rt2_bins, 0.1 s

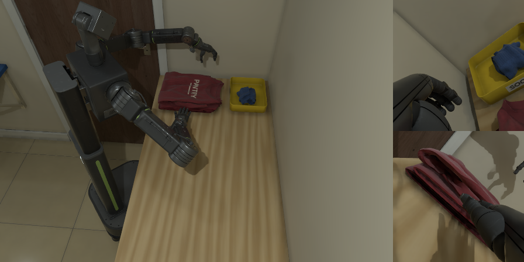R 369 -137 20, 21 23 -95, 63 71 31, 25, tips 46 87 63, 22 121 81, 4 129 85, -15 122 82, -33 101 74. L 690 50 197, 9 -4 -99, -89 44 -10, 61, tips 13 -2 104, 18 -76 106, 3 -76 105, -11 -77 103, -23 -78 91. Base. Camera -215 -1098 1265, 38 53 -76, 82 -58 1

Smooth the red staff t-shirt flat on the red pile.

0 137 122 127 128 128 128 177 128 128 128 128 128 128 128 128 128 128 128 128 128 128 128 128 128 128 128 128 128 60 128 128 128 128 128 128 128 128 128 128 128 128 128 128 128 128 128 128
